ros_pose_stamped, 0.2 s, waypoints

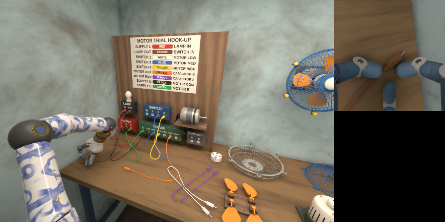R 399 342 26, -23 52 -83, 63 73 28, 22, tips 0 -19 133, 17 10 133, -16 10 133. Base. Camera -66 -306 547, 88 35 -33, 37 -93 2
pose: {position: {x: 0.3993, y: 0.3424, z: 0.0259}, orientation: {x: -0.299, y: -0.907, z: -0.219, w: 0.198}}
gripper: {position: 0.0221}
thumb: {thumb_x: 0.0000, thumb_y: -0.0190, thumb_z: 0.1326}
index: {index_x: 0.0166, index_y: 0.0097, index_z: 0.1326}
middle: {middle_x: -0.0163, middle_y: 0.0096, middle_z: 0.1326}
base: {forward: 0.0000, left: 0.0000, turn_left: 0.000}

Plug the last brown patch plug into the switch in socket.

pose: {position: {x: 0.3975, y: 0.3462, z: 0.0206}, orientation: {x: -0.299, y: -0.907, z: -0.219, w: 0.198}}
gripper: {position: 0.0219}
thumb: {thumb_x: 0.0000, thumb_y: -0.0191, thumb_z: 0.1326}
index: {index_x: 0.0167, index_y: 0.0097, index_z: 0.1326}
middle: {middle_x: -0.0164, middle_y: 0.0097, middle_z: 0.1326}
base: {forward: 0.0001, left: 0.0000, turn_left: 0.000}
